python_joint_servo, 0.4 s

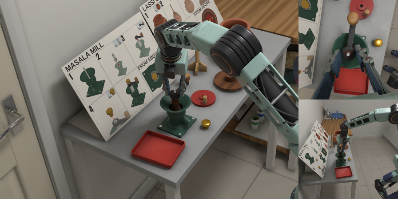R joints -25 38 -37 86 14 51 42, 629 -48 158, 19 -19 -96, -80 -60 -4, 35. Torso joints 328. Camera -358 805 1202, 62 -46 -64, -65 -75 -9
arm.servo_j([-0.437, 0.655, -0.639, 1.503, 0.253, 0.892, 0.730])
arm.gripper.move(0.035)
torso.move(0.328)

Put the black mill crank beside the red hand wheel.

arm.servo_j([-0.441, 0.617, -0.653, 1.472, 0.232, 0.955, 0.733])
arm.gripper.move(0.020)
